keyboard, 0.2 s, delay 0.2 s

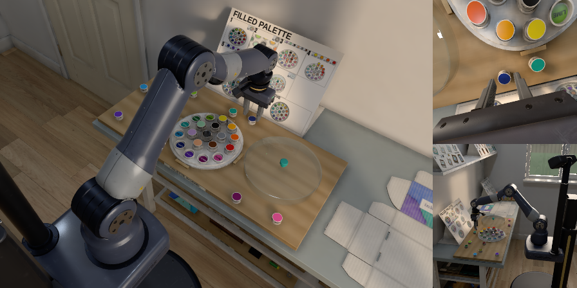R 168 805 820, 0 100 0, -81 0 58, 38. Base. Camera 867, 4 76 65, 100 -6 0

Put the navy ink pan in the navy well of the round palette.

> f4
